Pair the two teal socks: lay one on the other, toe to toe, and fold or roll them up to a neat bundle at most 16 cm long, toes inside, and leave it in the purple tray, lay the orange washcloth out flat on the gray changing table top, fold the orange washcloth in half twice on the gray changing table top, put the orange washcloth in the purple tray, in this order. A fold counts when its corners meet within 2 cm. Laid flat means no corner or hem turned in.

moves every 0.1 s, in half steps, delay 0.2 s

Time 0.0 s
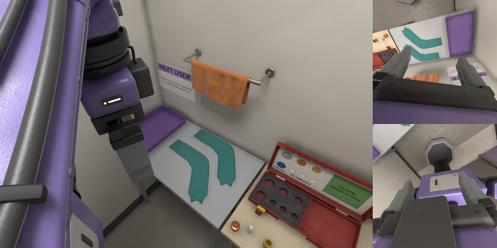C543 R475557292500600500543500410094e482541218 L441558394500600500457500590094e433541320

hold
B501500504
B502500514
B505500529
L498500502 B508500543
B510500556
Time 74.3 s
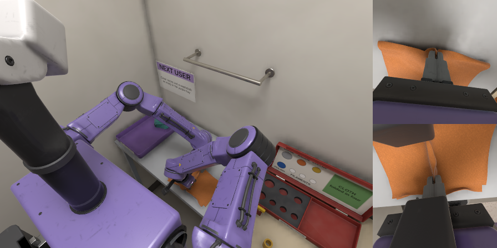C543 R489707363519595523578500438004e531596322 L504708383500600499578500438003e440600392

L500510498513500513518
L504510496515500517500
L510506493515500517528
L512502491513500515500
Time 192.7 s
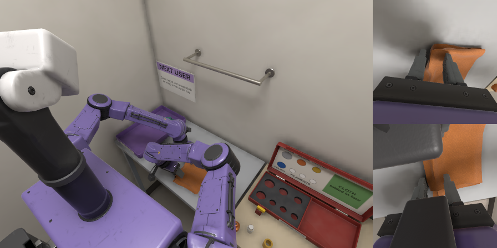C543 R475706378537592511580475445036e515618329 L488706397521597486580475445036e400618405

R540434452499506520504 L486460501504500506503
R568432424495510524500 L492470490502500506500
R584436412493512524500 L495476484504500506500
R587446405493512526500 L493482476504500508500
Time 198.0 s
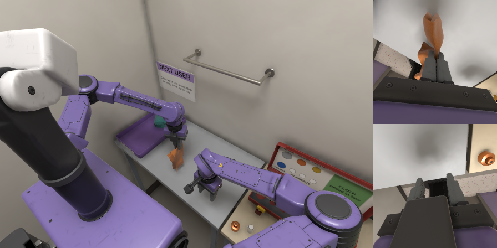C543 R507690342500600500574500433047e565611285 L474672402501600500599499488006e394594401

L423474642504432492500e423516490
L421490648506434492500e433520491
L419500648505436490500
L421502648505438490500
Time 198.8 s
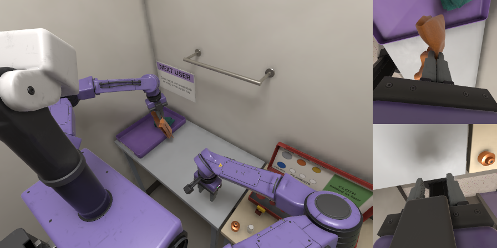C543 R507690342500600500574500433047e565611285 L450667447509599507583488554006e376598398

L429542596511456485500
L438566547515470483500
L444580495515484485500
L442578459513494487500
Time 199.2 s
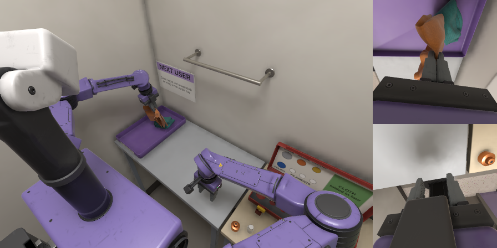C543 R507690342500600500574500433047e565611285 L439674461514598515567479571006e372602398

L437566433510498492500
L430558419
L428560414
L426568414
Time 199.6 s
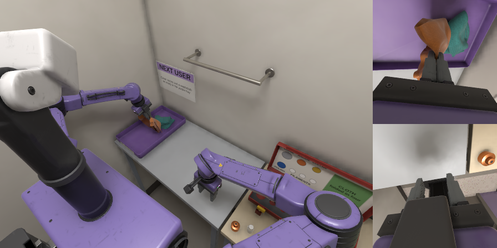C543 R507690342500600500574500433047e565611285 L429684452518596521565472571006e358609391

L432582419
L438592429
L451596440498500500500
L460590454498500500510
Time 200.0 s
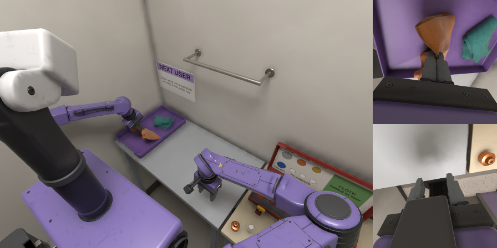C543 R507690342500600500574500433047e565611285 L418697440518596521565472571006e345619381

L474562469
L485532483500500500517
L494506492
L496490494500500500505
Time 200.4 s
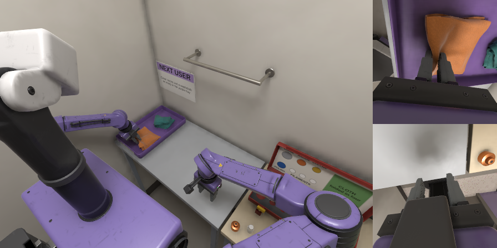C543 R507690342500600500574500433047e565611285 L414706435518596520565473571030e342622377

L496464494496500504500
L494442492492500506500
L496444492492500506500
hold
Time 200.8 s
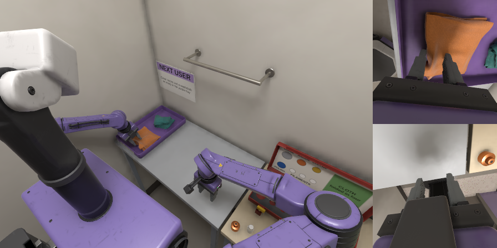C543 R507690342500600500574500433047e565611285 L414702434517597519565474572035e341623375

hold
hold
hold
hold
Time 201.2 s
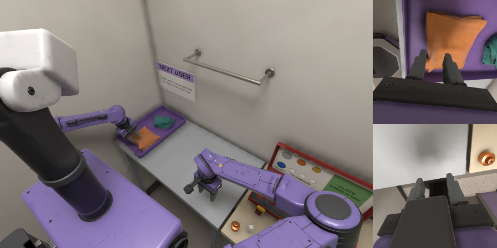C543 R507690342500600500574500433047e565611285 L413698433515597517565477572035e341623374

L508504536505498520488
L514508571512496537477
L521510603517494555500e627416626
L524512615519492561488
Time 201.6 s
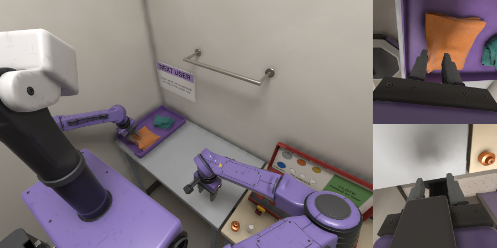C543 R507689341500600500574500433047e565611286 L414699439505598520567482572012e345619380

L526514613521492561500
L523518605521494557500
L514532581516496543500
L503546556
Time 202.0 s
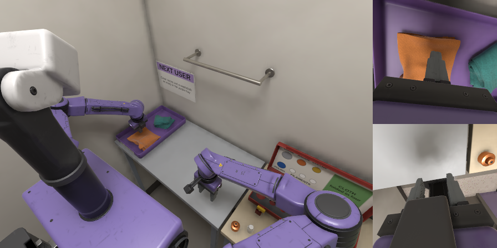C543 R508690342500600500574500433047e565611285 L417701456473592529567497574000e370609398

L497546528
L495534514502500504500
L492518506
L490508505
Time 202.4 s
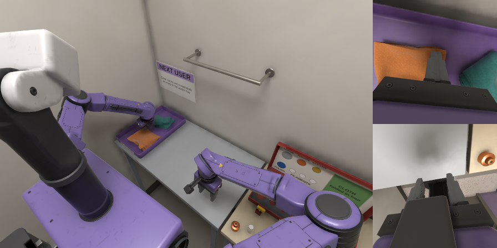C543 R507690342500600500574500433047e565611285 L417708462465589531567500574000e382610402

L488502507
L488502509
L486500509
L488500509
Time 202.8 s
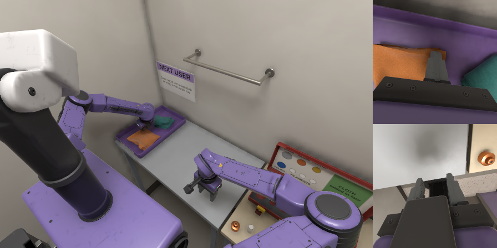C543 R508690342500600500574500433047e565611285 L416708462465588531567500574000e382611402

L490500507
hold
hold
hold
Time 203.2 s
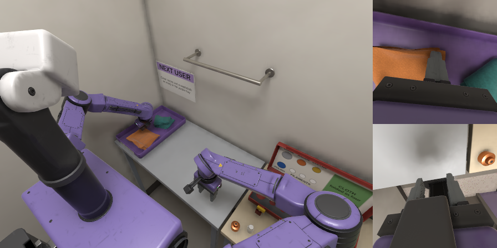C543 R507690342500600500574500433047e565611285 L414708464465588531567500574000e382611402

hold
L494500502506500506500e502506502
L488500507513500513500
L484500509517500517500
L483498511519500521500
